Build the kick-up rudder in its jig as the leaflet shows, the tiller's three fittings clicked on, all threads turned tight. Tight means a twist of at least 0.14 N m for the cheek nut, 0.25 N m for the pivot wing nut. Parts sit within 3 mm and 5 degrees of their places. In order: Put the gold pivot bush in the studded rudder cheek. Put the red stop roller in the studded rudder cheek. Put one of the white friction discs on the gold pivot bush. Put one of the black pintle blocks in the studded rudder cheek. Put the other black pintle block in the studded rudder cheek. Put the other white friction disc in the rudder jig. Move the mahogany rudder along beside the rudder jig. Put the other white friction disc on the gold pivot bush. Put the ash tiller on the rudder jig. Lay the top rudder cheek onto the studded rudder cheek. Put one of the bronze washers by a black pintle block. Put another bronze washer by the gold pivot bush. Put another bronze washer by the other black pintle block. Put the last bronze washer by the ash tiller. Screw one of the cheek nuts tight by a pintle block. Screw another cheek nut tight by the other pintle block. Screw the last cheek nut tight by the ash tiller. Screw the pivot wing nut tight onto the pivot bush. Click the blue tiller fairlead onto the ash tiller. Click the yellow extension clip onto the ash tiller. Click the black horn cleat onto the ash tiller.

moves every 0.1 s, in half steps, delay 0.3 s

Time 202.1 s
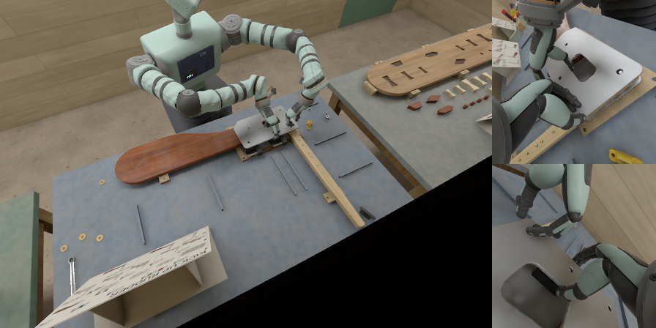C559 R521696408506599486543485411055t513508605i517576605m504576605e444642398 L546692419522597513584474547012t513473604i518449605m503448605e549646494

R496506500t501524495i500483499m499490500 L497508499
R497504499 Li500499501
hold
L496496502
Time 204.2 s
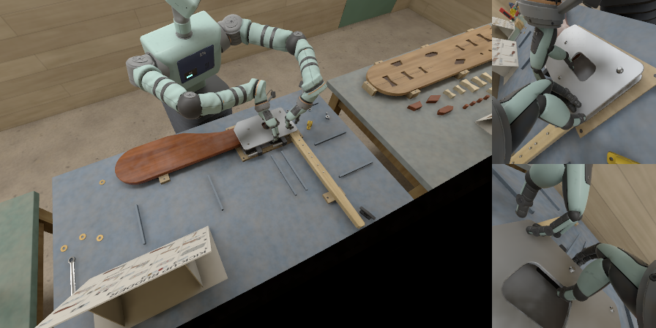C559 R521700408506599486543485411056t513507604i517575605m504575606e445644398 L546696419522597513584474547012t513473604i518449605m503449605e549648494

Rt500501500i500503500m500504500
Rt500492500i500508500m500508500
Rt500490500m500508500
Rt500491500i500504500m500504499
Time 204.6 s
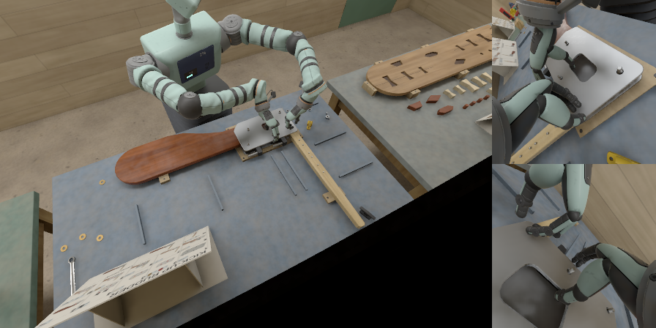C559 R521700408506599486543485411062t513503604i517578606m503578606e445644398 L546696419523597513584474547012t513473604i518449605m503449605e549648494

Rt500498500i500499500m500499499
hold
hold
Rt500501500 L496490500
L496480500
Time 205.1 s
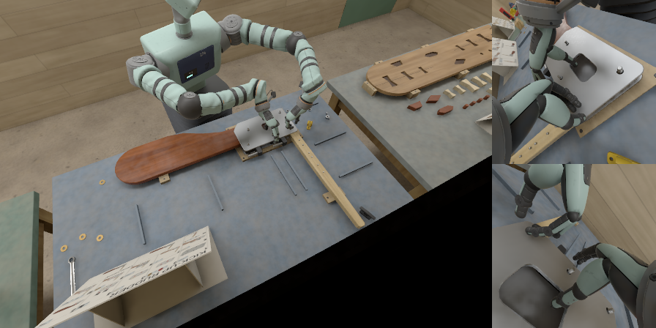C559 R521700408506599486543485411076t513495604i517583606m503583605e445644398 L546696419522597513584474547012t513473604i518448605m503449605e549648494

L496470502
L496464502
R496490502 L498462501
R498480501 L498466501
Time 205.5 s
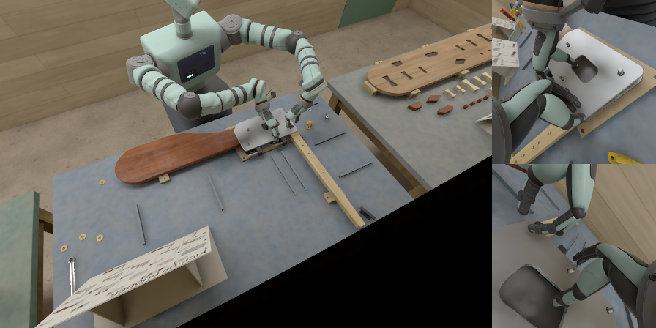C559 R521700408506599486543485411074t513496604i517583606m503583605e445644398 L545692419523597513584474547012t513473604i518448605m503449605e549646494

R498470501 L496476502
R496462502 L496488502
R496458502
R497454499 L498494501
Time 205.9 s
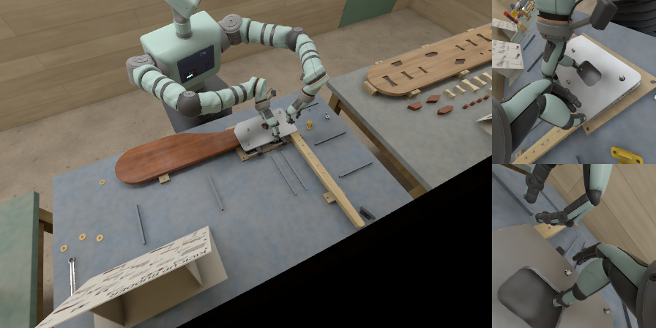C559 R521696408506599486543485411074t513496604i517583606m503583605e444642398 L545686419523597513584474547012t513473604i518448605m503449605e548643494

R497460499
R496478502
hold
hold
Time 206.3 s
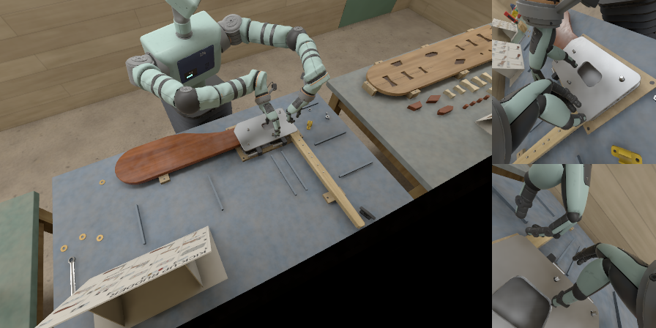C559 R521688408506599487543485411074t513496604i517583606m503583605e444637397 L546686419522597513584474547012t513473604i518448605m503449605e548643493

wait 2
Rm500499500
Rt500499500i499502499m500488498
Rt500496500i497504499m500466486
Rt500495499i496506498m501460470
Rt500495499m502468462
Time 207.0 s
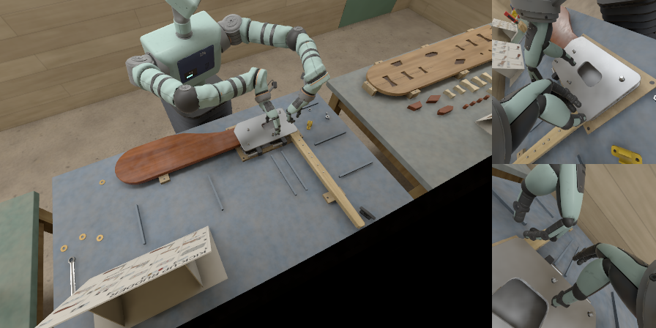C559 R521687408506599486543485411074t513496604i517583606m503582605e444637398 L546686419523597513584474547012t513473604i518448605m503449605e548643493

Rm502485470
Ri499501500m501495485
Rm500499494
hold
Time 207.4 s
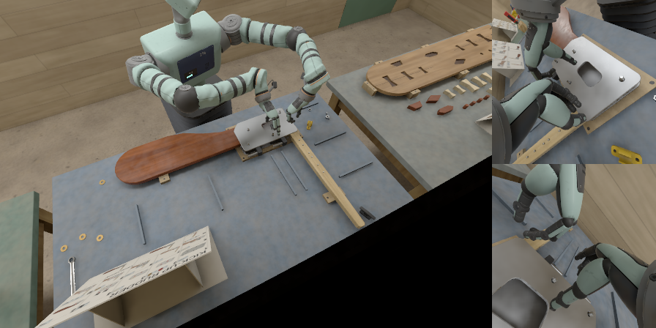C559 R521687408506599486543485411061t513490603i514588604m505539572e444637398 L546686419523597513584474547012t513473604i518448605m503449605e548643493

Rm500500499
R483496492t500505501i500490499 L502494514499486503500
R461496478t500509500i500489497 L509488540496464506500
R440496464503500501500t500512496i500489494 L516482559494450507500e525482583
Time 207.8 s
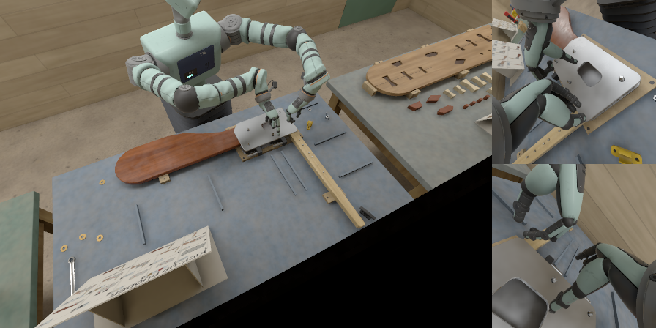C559 R521687408506599486543485411061t513489603i513589604m505537562e444637398 L546686419523597513584474547012t513473604i518448605m503449605e548643493

R419496451t500513489i500490488 L520480568492442506500e521480600
R406498444t500512487i500489490 L521478570492438506500
R405498442503500501500t500510490i500489493 L521480570493438508500
R405498440503502503500t501511495i501490498 L521480570490438507500
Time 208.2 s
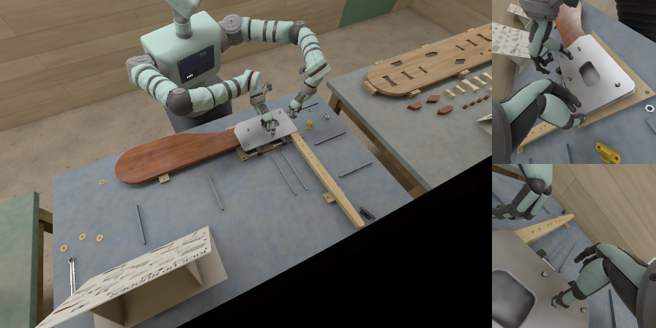C559 R512687402506599487543486411044t513500602i513576600m505537562e433635388 L549684428515598515568479570012t513473604i518448605m503448605e553639512

R405498440t501510498i501495499 L522480571491438504500
R405498442503500503500t501505499i501496500 L522480571490438502500
R405498442503500503500i500498500 L522480571490438502500
R405498440 L519480570489440501500
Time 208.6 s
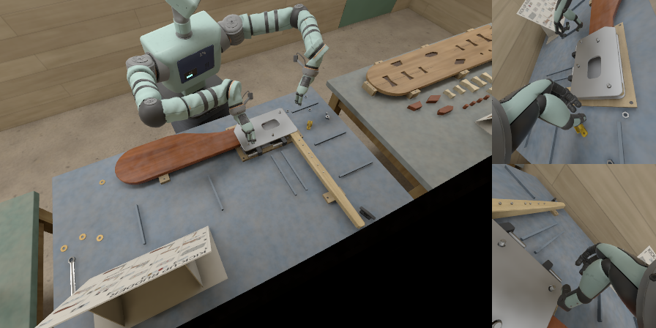C559 R491687389506599489543487410024t513514591i514562592m505537562e411634377 L553680444504599512528488595012t513473604i518448605m503449605e552634536

R405498440502502504500t500501500 L518480569490440498500
R407498441503502503500t499500500i500498499 L517482562493446499500
R407498441t500504499i501495498m500500498 L514486551495456498500
R407498441501500502500t500501500i500501500m500499500 L509490533497470497500
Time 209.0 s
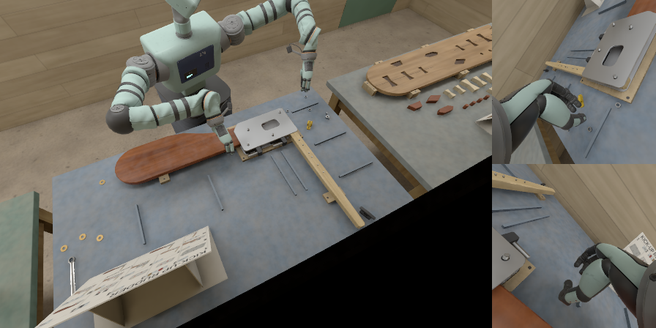C559 R471687375505599490543489410019t514517590i514560592m505537562e386635374 L558676459500600504481496598012t513473604i518448605m503449605e544627556

R407498441503500503500i500502501m500500501 L502492514
R407498441m500500501
R408498443
R408496443501502502500 L498498501500500500500
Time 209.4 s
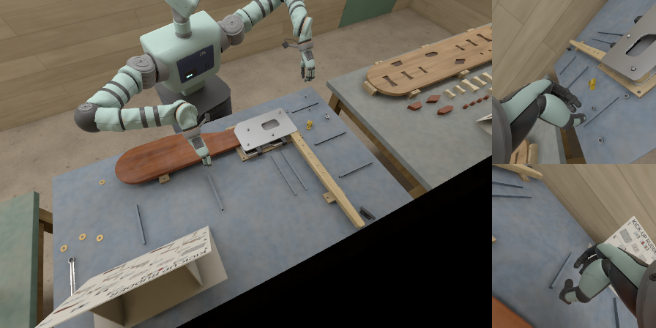C559 R451687362504600492543491410015t514519590i514558591m505537561e362634379 L561674469501600499453501588012t513473604i518448605m503449605e538625563

R408496443503502501500
R406496444503500501500
R406496444
R408498443503500501500
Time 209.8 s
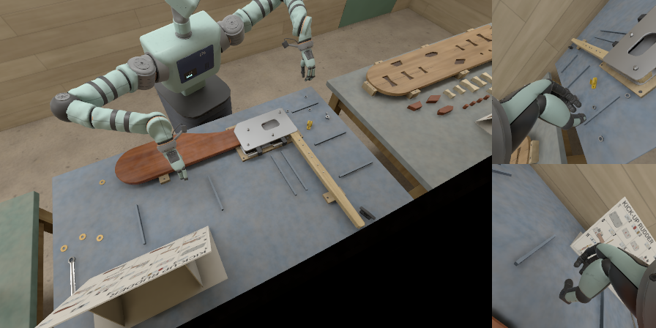C559 R430687349503600494542493410017t514519590i514560592m505537562e345630389 L561674469500600500453501588012t513473604i518448605m503449605e538625563

R408498443
R407498441501502502500
R408498443501502502500
R408496443501500502500
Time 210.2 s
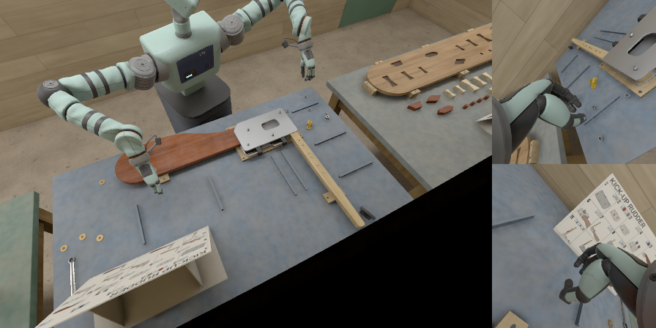C559 R407688334503600496543495410017t514519590i514560592m505537562e336626398 L561674469500600500453501588012t513473604i518448605m503449605e539625563

R408496443501500502500
R406498444501500502500
R409498445501500502500
R409500445
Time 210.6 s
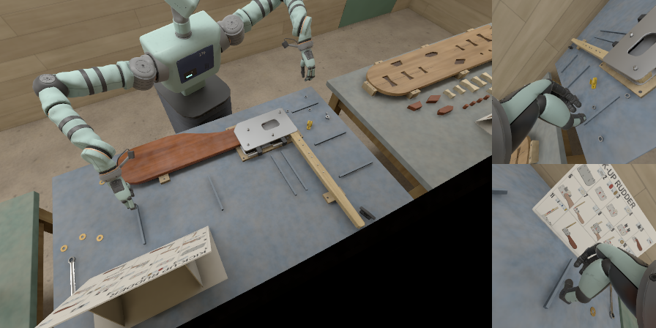C559 R390688322502600497542497409017t514519590i514560592m505537562e334625400 L561674468500600500453501588012t513473604i518448605m503449605e539625563

R409504445501500502500
R418520450501500502500
R435540459501500502500
R457550473
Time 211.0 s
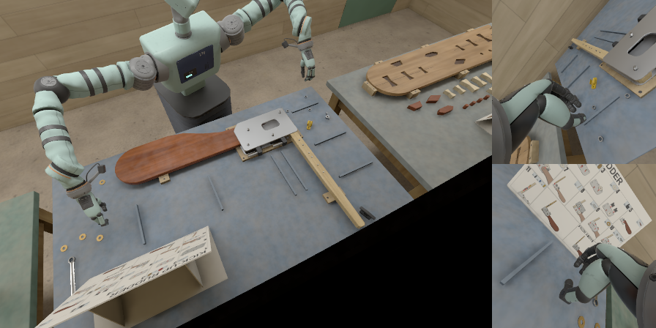C559 R369688309501600499542498409017t514519590i514560592m505537562e336628397 L561674468501600500453501588012t513473604i518448605m503449605e539625563

R481550491e517520479
R496536500
R501512502499500503500
R500502504501500502500
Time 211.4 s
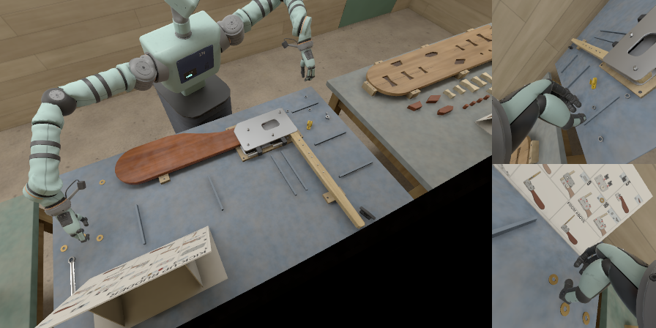C559 R357697301501600500542500409017t514519590i514560592m505537562e340634391 L561674468501600500453500588012t513473604i518448605m503449605e539625563

hold
hold
hold
hold
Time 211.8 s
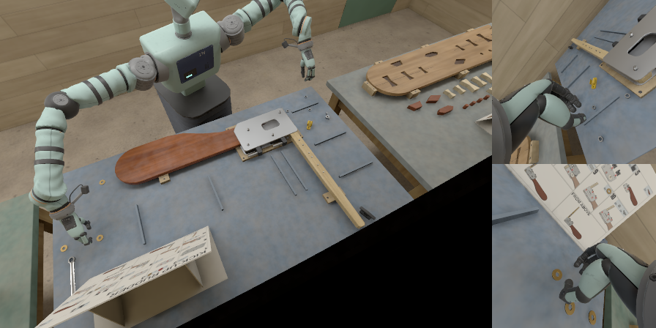C559 R356701301500600500542500409017t514519590i514560592m505537562e341634390 L561674468501600500453501588012t513473604i518448605m503449605e539625563

hold
R502496504 L502498504
hold
R502496504
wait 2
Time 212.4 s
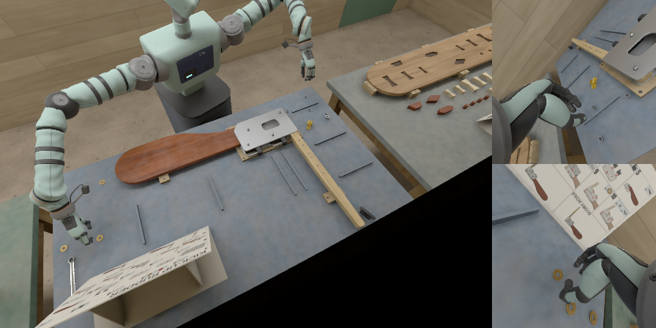C559 R357701301500600500542500409017t514519590i514560592m505537562e341634390 L561674469501600500453500588012t513473604i518448605m503449605e539625563

R506512495
R510526489
R509530491
R504530498
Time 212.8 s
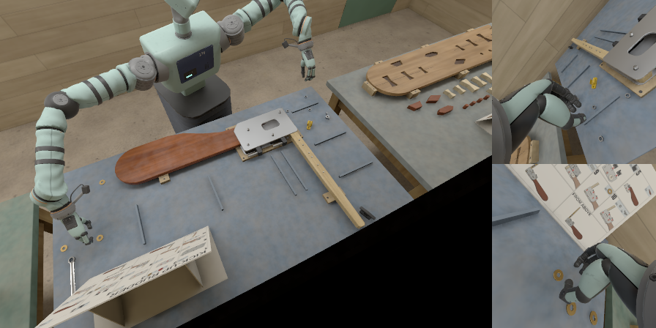C559 R358702301500600500542500409017t514519590i514560592m505537562e342635390 L561674469501600500453501588012t513473604i518448605m503449605e539625563

R501524502498502501500
R499520503 L500498504
R499516503
R499512503
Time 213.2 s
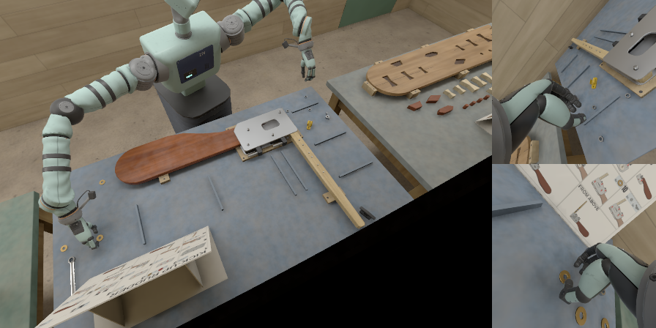C559 R359710299500600500541500409017t514519590i514560592m505537562e344639387 L561674468501600500453500588012t513473604i518448605m503449605e539625563

R501506502
hold
hold
Rt500503500i500498501
